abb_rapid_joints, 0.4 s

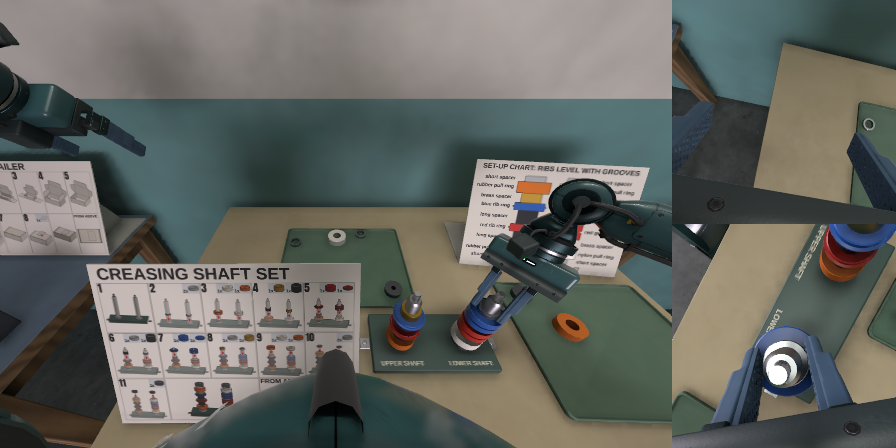R joints 71 77 -74 119 -70 89 -89, 319 -274 985, -27 33 -91, 77 64 0, 34. L joints 129 77 -104 105 -93 77 28, 502 409 1197, 62 0 -79, 0 -100 0, 110. Torso joints 426. Base. Head 0 41. Camera 113 0 1361, 75 0 -66, 0 -100 0
T_ROB_R: MoveAbsJ [70.6,76.6,-73.8,118.8,-70.1,88.9,-88.6], vmax, fine, tool0;
T_ROB_R: g_MoveTo 34.0;
T_ROB_L: MoveAbsJ [128.5,77.4,-103.9,104.8,-93.4,77.0,27.5], vmax, fine, tool0;
T_ROB_L: g_MoveTo 110.0;
Set_torso [425.7];
Set_base [0.0,0.0,0.0];
Set_head [0.0,41.3];

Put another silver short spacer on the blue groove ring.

T_ROB_R: MoveAbsJ [70.5,76.6,-74.0,118.8,-70.3,88.7,-88.7], vmax, fine, tool0;
T_ROB_R: g_MoveTo 48.0;
